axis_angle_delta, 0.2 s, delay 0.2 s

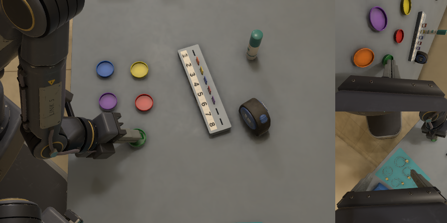R 441 59 1036, 0 0 -100, 0 100 0, 110. L 340 340 787, 37 61 -71, 37 60 71, 1. Camera 634 100 1871, -24 28 -93, 77 64 0

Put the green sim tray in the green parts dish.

right position: 0.0 0.0 0.0; rotation: 0.66 -0.75 -0.09 0.1
left position: 0.0 0.0 0.0; gripper: 1.6
